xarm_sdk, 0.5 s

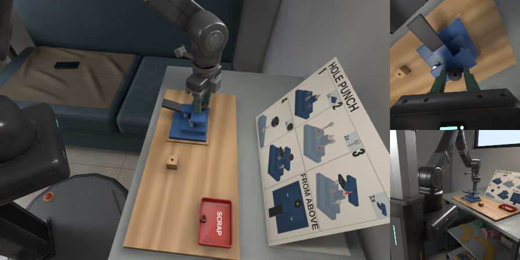R 582 -124 872, -1 0 -100, 89 45 -1, 38. Camera 312 -538 1346, 33 55 -77, 87 -48 3
arm.set_servo_cartesian([581.6, -123.9, 872.0, -179.7, 0.0, 116.6])
arm.set_gripper_position(292)

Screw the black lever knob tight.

arm.set_servo_cartesian([581.2, -124.5, 872.7, -179.8, 0.2, 157.2])
arm.set_gripper_position(130)
